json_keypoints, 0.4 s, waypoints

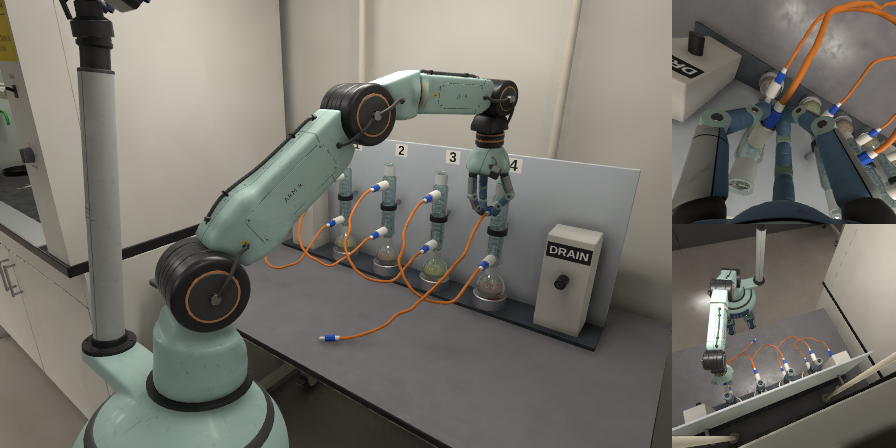R 600 -194 297, 7 0 -100, -2 100 0, 7, tips 0 -25 145, 6 1 147, -3 1 146. Base. Camera -368 -545 629, 72 59 -35, 63 -77 -1
{"arm": {"points": [592.3, -193.5, 416.4, 600.5, -207.0, 296.7, 600.1, -180.4, 296.7], "thumb": [0.0, -24.6, 145.1], "index": [5.9, 0.9, 146.6], "middle": [-3.1, 0.9, 146.1]}, "base": [0.0, 0.0, 0.000]}

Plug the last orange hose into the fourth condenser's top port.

{"arm": {"points": [587.9, -193.3, 416.2, 598.3, -226.2, 296.6, 596.2, -160.2, 296.5], "thumb": [0.0, 9.5, 124.2], "index": [-35.8, -20.6, 99.2], "middle": [36.0, -21.1, 98.6]}, "base": [0.1, 0.0, 0.000]}
